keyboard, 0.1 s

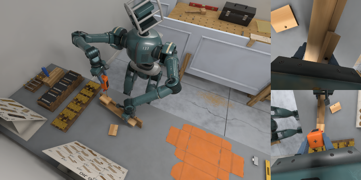R -198 738 646, 18 98 -9, -37 -1 -93, 42. L -28 1004 486, 0 100 0, 60 0 80, 58. Base. Camera 1067, 2 80 60, 100 -2 0

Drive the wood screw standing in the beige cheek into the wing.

R> f1 x10 L> x40
